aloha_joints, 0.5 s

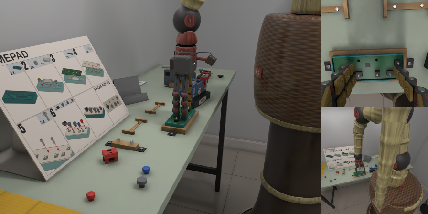R joints -7 15 70 80 1 14 30, 456 55 45, 0 0 -100, -40 -92 0, 81. Torso joints 394. Base. Camera 587 939 382, -6 -94 -35, -100 6 0
[-0.125, 0.270, 1.230, 1.399, 0.019, 0.243, 0.516, 0.61, 0.394, 0.000, 0.000, 0.000]

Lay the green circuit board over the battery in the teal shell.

[-0.111, 0.204, 1.198, 1.446, -0.014, 0.295, 0.602, 0.62, 0.394, 0.000, 0.000, 0.000]
